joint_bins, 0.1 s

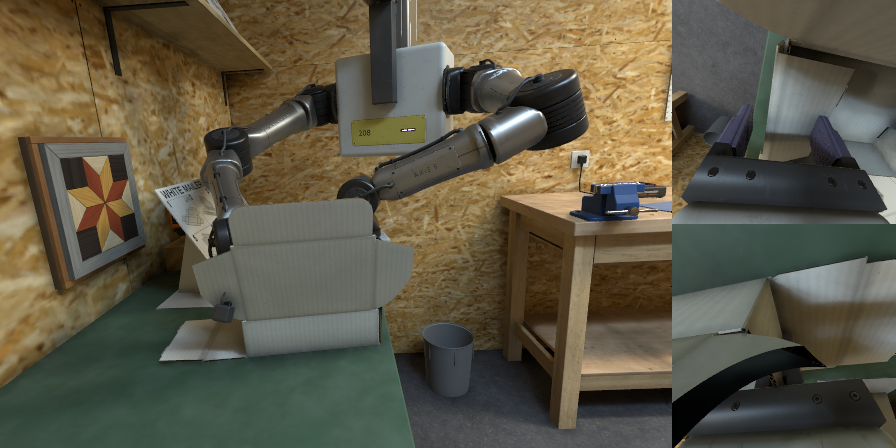R joints 72 14 -103 57 87 -75 16, 597 -111 23, -13 -7 -99, 50 -87 0, 3. L joints 79 23 -109 95 76 -68 106, 490 68 69, 2 0 -100, 49 -87 1, 70. Torso joints 449. Base. Camera 1078 301 343, -88 -42 -22, -42 91 -6

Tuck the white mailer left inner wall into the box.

128 128 128 128 128 128 128 1 125 128 127 126 126 130 127 190 128 128 128 128
